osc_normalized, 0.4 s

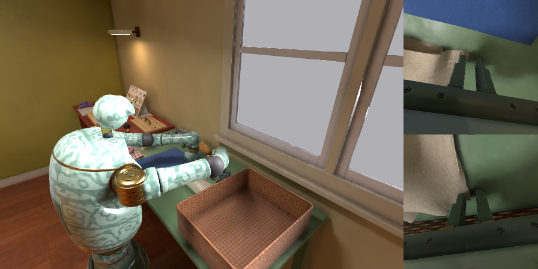R 581 -154 22, -7 -14 -99, 100 0 -7, 19. L 583 105 22, -7 -6 -100, 100 0 -7, 18. Base. Camera -99 -850 819, 56 71 -43, 79 -62 0

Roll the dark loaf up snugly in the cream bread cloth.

[0.005, 0.000, 0.002, 0.000, 0.000, 0.000, 0.50, 0.006, -0.001, 0.005, 0.001, -0.012, 0.000, 0.49, 0.000, 0.000, 0.000]
